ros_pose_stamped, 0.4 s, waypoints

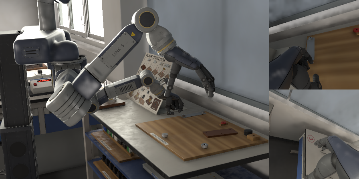R 401 -492 359, 0 0 -100, 97 -26 0, 96, tips 15 -12 123, 21 106 124, 4 106 125, -13 107 122, -28 104 102. L 606 277 41, 15 -27 -95, -87 -49 0, 18, tips 17 -24 107, 17 -70 107, 6 -44 74, -10 -40 66, -21 -39 59. Base. Camera 30 -1561 651, 19 95 -24, 98 -21 -5
right_pose: {position: {x: 0.4012, y: -0.4925, z: 0.3586}, orientation: {x: 0.793, y: 0.609, z: -0.001, w: 0.000}}
right_gripper: {position: 0.0960}
right_thumb: {thumb_x: 0.0150, thumb_y: -0.0121, thumb_z: 0.1231}
right_index: {index_x: 0.0211, index_y: 0.1057, index_z: 0.1242}
right_middle: {middle_x: 0.0040, middle_y: 0.1063, middle_z: 0.1253}
right_ring: {ring_x: -0.0125, ring_y: 0.1067, ring_z: 0.1216}
right_little: {little_x: -0.0281, little_y: 0.1044, little_z: 0.1022}
left_pose: {position: {x: 0.6059, y: 0.2773, z: 0.0414}, orientation: {x: 0.852, y: -0.500, z: 0.135, w: 0.080}}
left_gripper: {position: 0.0179}
left_thumb: {thumb_x: 0.0165, thumb_y: -0.0239, thumb_z: 0.1068}
left_index: {index_x: 0.0169, index_y: -0.0698, index_z: 0.1073}
left_middle: {middle_x: 0.0065, middle_y: -0.0438, middle_z: 0.0744}
left_ring: {ring_x: -0.0099, ring_y: -0.0400, ring_z: 0.0660}
left_little: {little_x: -0.0210, little_y: -0.0394, little_z: 0.0594}
base: {forward: 0.0000, left: 0.0000, turn_left: 0.000}

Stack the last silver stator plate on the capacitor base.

right_pose: {position: {x: 0.4005, y: -0.4905, z: 0.3597}, orientation: {x: 0.793, y: 0.609, z: 0.001, w: 0.002}}
right_thumb: {thumb_x: 0.0149, thumb_y: -0.0120, thumb_z: 0.1231}
left_pose: {position: {x: 0.6048, y: 0.2778, z: 0.0408}, orientation: {x: 0.854, y: -0.497, z: 0.134, w: 0.076}}
left_gripper: {position: 0.0177}
left_thumb: {thumb_x: 0.0165, thumb_y: -0.0232, thumb_z: 0.1068}
left_index: {index_x: 0.0168, index_y: -0.0698, index_z: 0.1073}
left_middle: {middle_x: 0.0065, middle_y: -0.0438, middle_z: 0.0746}
left_little: {little_x: -0.0207, little_y: -0.0394, little_z: 0.0596}
base: {forward: -0.0023, left: 0.0679, turn_left: -0.079}
